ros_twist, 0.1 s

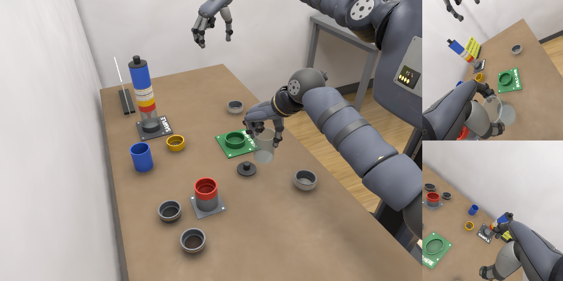R 447 -432 305, 0 0 -100, 100 0 0, 71, tips 15 4 124, 24 90 126, 6 90 125, -10 40 66, -21 39 60. L 437 -143 133, -1 0 -100, -39 92 1, 51, tips 15 -10 124, 24 -76 125, 6 -76 125, -10 -41 57, -22 -41 52. Camera 781 387 630, -27 -73 -63, -92 38 -5

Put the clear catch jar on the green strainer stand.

right_twist: {linear: {x: 0.000, y: 0.000, z: 0.000}, angular: {x: 0.00, y: 0.00, z: 0.00}}
right_gripper: {position: 0.071}
right_thumb: {thumb_x: 0.000, thumb_y: 0.000, thumb_z: 0.000}
right_index: {index_x: 0.000, index_y: 0.000, index_z: 0.000}
right_middle: {middle_x: 0.000, middle_y: 0.000, middle_z: 0.000}
right_ring: {ring_x: 0.000, ring_y: 0.000, ring_z: 0.000}
right_little: {little_x: 0.000, little_y: 0.000, little_z: 0.000}
left_twist: {linear: {x: 0.011, y: -0.247, z: -0.011}, angular: {x: -0.03, y: -0.01, z: -0.37}}
left_gripper: {position: 0.036}
left_thumb: {thumb_x: 0.000, thumb_y: 0.000, thumb_z: 0.000}
left_index: {index_x: 0.000, index_y: 0.000, index_z: 0.000}
left_middle: {middle_x: 0.000, middle_y: 0.000, middle_z: 0.000}
left_ring: {ring_x: 0.000, ring_y: 0.000, ring_z: 0.000}
left_little: {little_x: 0.000, little_y: 0.000, little_z: 0.000}
